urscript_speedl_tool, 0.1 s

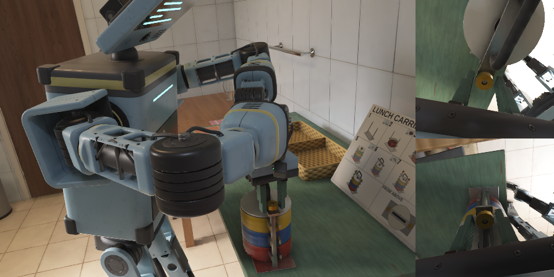R 103 440 671, -2 100 0, -96 -2 -27, 36. L 86 435 824, 2 100 1, -96 2 -27, 36. Base. Camera 1482, -4 36 93, 99 11 0

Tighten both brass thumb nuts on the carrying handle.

speedl(in_tool([0.003, -0.001, -0.004, 0.03, -0.04, -2.08]), a=5) # right
rq_move(173) # right
speedl(in_tool([0.003, -0.002, 0.001, 0.01, 0.01, -2.14]), a=5) # left
rq_move(173) # left
set_base([0.000, 0.000, 0.00])
